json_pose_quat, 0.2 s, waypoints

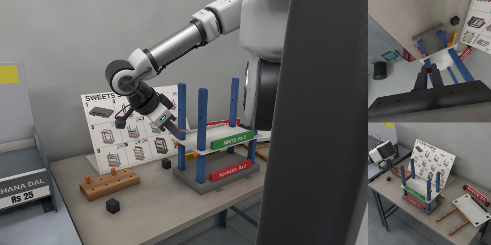R 627 -87 216, 9 -68 -73, 98 -7 18, 13. Base. Camera 69 283 457, 77 -56 -31, -58 -81 1
{"arm": {"position": [0.627, -0.087, 0.216], "rotation": [0.307, 0.703, 0.608, -0.203], "gripper": 0.013}, "base": [0.000, 0.000, 0.000]}

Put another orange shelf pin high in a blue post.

{"arm": {"position": [0.621, -0.100, 0.232], "rotation": [0.296, 0.663, 0.635, -0.264], "gripper": 0.000}}
